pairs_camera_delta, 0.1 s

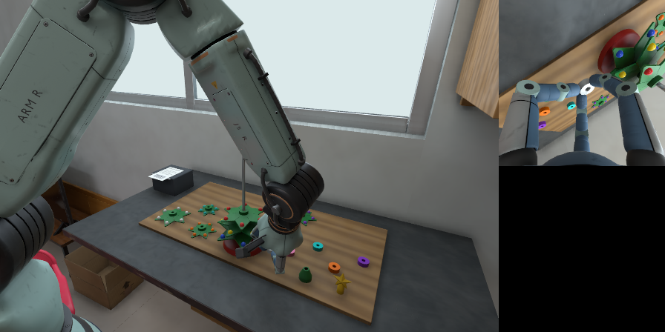R 56 193 613, -5 62 79, -7 -79 61, 20, tips 0 -12 132, 19 10 148, -18 10 147. Base. Camera 482, 0 -93 -36

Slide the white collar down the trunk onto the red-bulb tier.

position x=-8 y=-52 z=-7 rotation rx=+0.0 ry=+0.5 rz=+0.2 grip=-15 thumb thumb_x=+0 thumb_y=+0 thumb_z=+0 index index_x=-7 index_y=-2 index_z=-2 middle middle_x=+8 middle_y=-1 middle_z=-3 | base forward=+0 left=+0 turn_left=+0.0
